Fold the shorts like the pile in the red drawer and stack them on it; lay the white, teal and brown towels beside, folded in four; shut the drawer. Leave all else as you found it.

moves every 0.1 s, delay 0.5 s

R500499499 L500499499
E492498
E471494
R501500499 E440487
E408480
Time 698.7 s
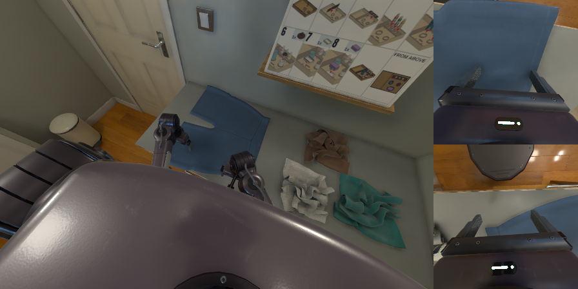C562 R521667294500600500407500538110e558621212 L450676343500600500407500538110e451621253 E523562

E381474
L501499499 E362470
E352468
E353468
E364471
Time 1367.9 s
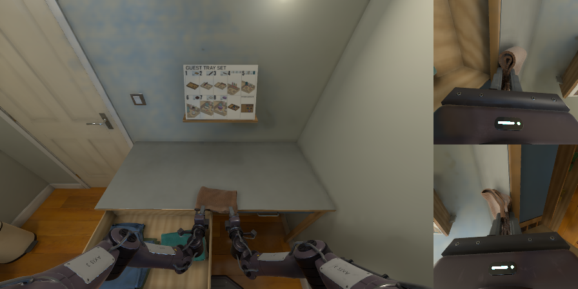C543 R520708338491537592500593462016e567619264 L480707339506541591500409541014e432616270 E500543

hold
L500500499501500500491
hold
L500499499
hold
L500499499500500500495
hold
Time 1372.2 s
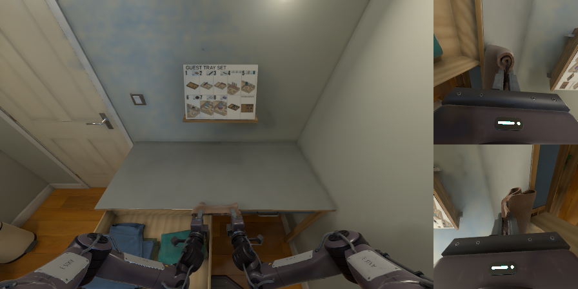C543 R520684325491543590501590457010e587611268 L480684324504543590499410543009e416613265 E500543

R500497497 L500498497500499500500
R500500500500500500500
hold
R500499499
hold
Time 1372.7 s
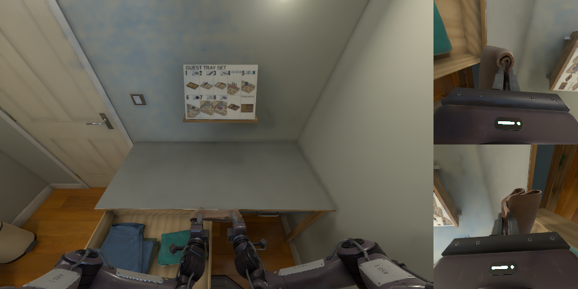C543 R520678319489546588502589454010e592611263 L481678316501546589498411546009e413616257 E500543

hold
hold
hold
hold
hold
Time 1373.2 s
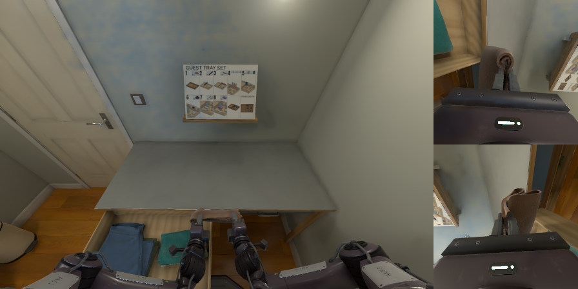C543 R520678318490547588502588453010e592611262 L481678316500547588497412547009e413616256 E500543

L499499499
hold
hold
hold
hold
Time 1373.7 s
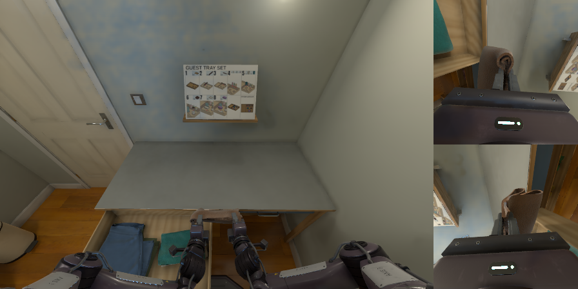C543 R520678318490547588502588453010e592611262 L481678316500547588497412547009e413616256 E500543

hold
hold
hold
hold
hold
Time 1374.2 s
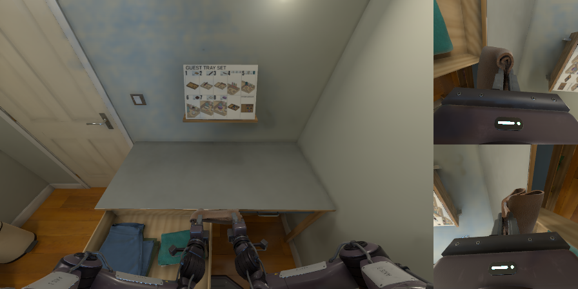C543 R520678318490547588502588453010e592611262 L480678316500547589497412547009e413616256 E500543

B500504501
B499514502
B499528504
B498540507
B498548509
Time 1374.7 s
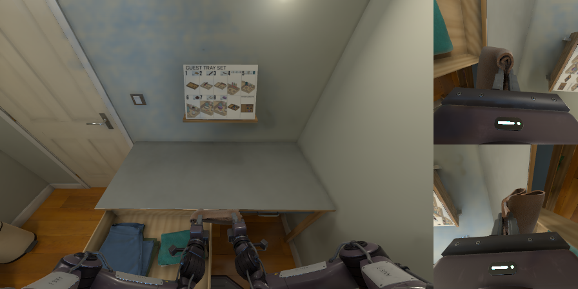C543 R520678318490547588502588453010e592611262 L480678316500547589497412547009e413616256 E500543

B498553509
B498553509
B497550509
B498542508
B499532506
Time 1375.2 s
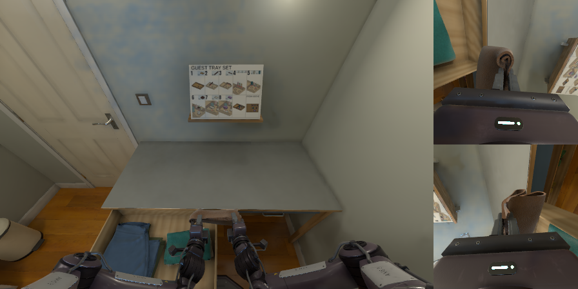C543 R518678318489547588502588453010e589611262 L479678316500547588498412547009e410616256 E500543

B499520503
hold
hold
hold
L501499499
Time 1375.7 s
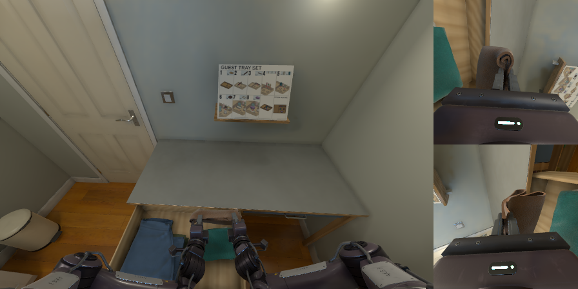C543 R521678318490547588502588453010e594611262 L481678316501547589497412547009e415616256 E500543

hold
hold
hold
hold
hold
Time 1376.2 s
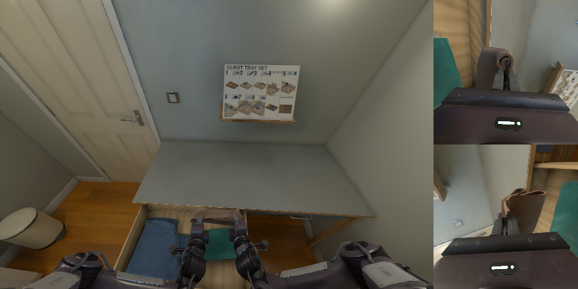C543 R520678318490547588502588453010e592611262 L481678316500547588498412547009e413616256 E500543

hold
hold
hold
hold
R501508503 L501508501500499500500e504504494
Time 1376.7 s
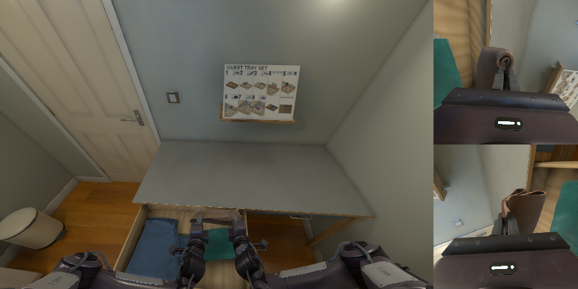C543 R520678318490547588502588453010e593611262 L481678316500547588497412547009e414616256 E500543

R503517506500499499500 L503517504500498500500e509508489
R503520507499498499500 L504519505500498500500e511509487
R503520507 L503519505499498500500e512508487
R503519507499499499500 L503519505499498500500
R503519506499498499500 L503519504499498500500
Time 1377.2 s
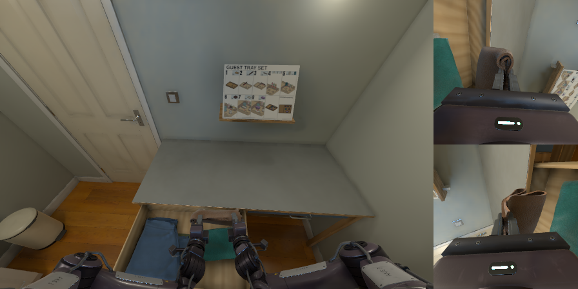C543 R520678318490547588502588453010e592611262 L481678316500547588497412547009e413616256 E500543

R503519507 L503519504499498500500
R503519507 L503519505499498500500
R501518506 L502518505500498500500
R499517505500499499500 L500517504
R500517504 L499517504501500500500
